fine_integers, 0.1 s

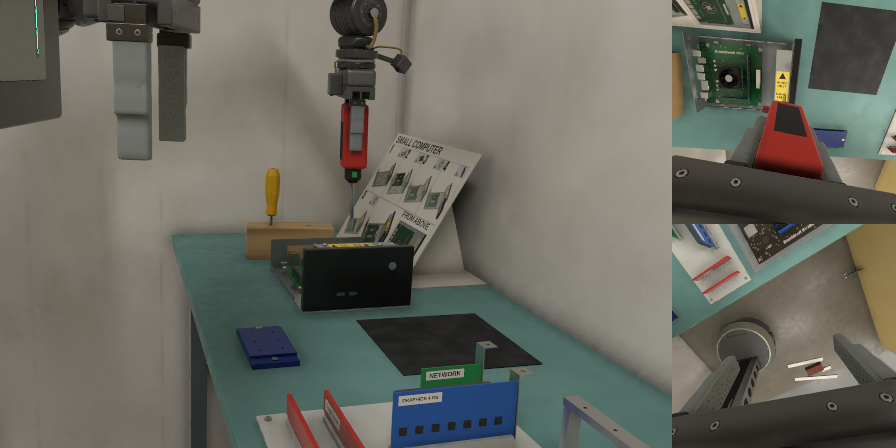R 426 -469 361, 0 0 -100, 0 -100 0, 110. L 608 204 293, 1 0 -100, 11 -99 0, 42. Base. Camera 539 -981 411, 4 98 -21, 100 -3 4
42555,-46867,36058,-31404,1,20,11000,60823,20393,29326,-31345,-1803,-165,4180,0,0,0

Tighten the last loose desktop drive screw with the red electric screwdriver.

42513,-46867,36049,-31409,0,-2,11000,57009,19458,29411,-31468,-436,-5,3174,6,0,3
